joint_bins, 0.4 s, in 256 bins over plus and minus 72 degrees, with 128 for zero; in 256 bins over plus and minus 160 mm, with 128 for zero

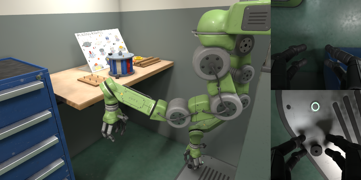R joints -54 -19 -2 84 159 74 61, 182 -56 270, 0 0 -100, -88 47 0, 42, tips 18 -29 147, 18 29 147, -18 29 146, -18 -29 147. L joints 22 -24 79 57 60 -147 -53, 440 345 634, 0 0 -100, 1 100 0, 39, tips 18 27 146, 18 -28 146, -18 -28 147, -18 28 147. Torso joints 435. Base. Camera -103 815 1179, 59 -70 -40, -77 -63 -4

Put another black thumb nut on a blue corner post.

128 128 128 128 128 128 128 57 128 135 128 128 124 128 128 125 129 128 131 129 128 128 128 128 128 128 128 79 128 128 128 128 128 128 128 128 128 128 128 128 128 128 128 128
